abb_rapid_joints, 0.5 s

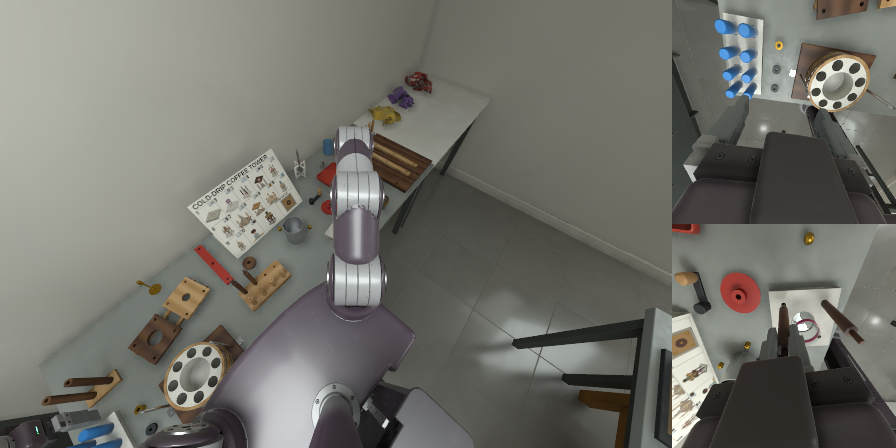R joints 48 57 26 63 0 34 23, 378 -542 165, 0 0 -100, -95 -32 0, 17. L joints 43 25 22 107 0 27 -43, 323 432 303, 0 0 -100, 0 -100 0, 94. Torso joints 881. Base. Head -48 58. Camera -11 -52 962, 36 -39 -85, -74 -67 0
T_ROB_R: MoveAbsJ [48.1,56.9,26.5,62.6,0.1,34.1,23.5], vmax, fine, tool0;
T_ROB_R: g_MoveTo 16.8;
T_ROB_L: MoveAbsJ [43.0,24.5,21.8,106.9,0.1,26.9,-43.1], vmax, fine, tool0;
T_ROB_L: g_MoveTo 94.0;
Set_torso [880.6];
Set_base [0.0,0.0,0.0];
Set_head [-47.7,58.0];

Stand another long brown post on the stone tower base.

T_ROB_R: MoveAbsJ [48.0,58.0,26.9,62.2,0.2,32.8,23.9], vmax, fine, tool0;
T_ROB_R: g_MoveTo 0.0;
T_ROB_L: MoveAbsJ [43.0,24.5,21.8,106.9,0.0,26.9,-43.0], vmax, fine, tool0;
Set_base [0.0,-0.1,0.0];
